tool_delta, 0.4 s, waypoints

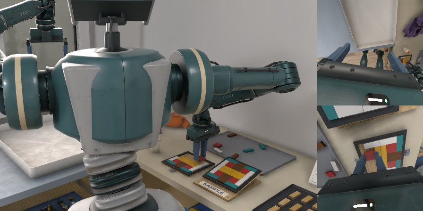R 164 573 1194, 0 100 0, -75 0 -67, 28. L -403 236 1269, 0 100 0, 95 0 31, 110. Base. Camera 611, 0 30 95, 100 -1 0

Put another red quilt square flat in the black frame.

R502502512500500501497 L500500500 B500500500
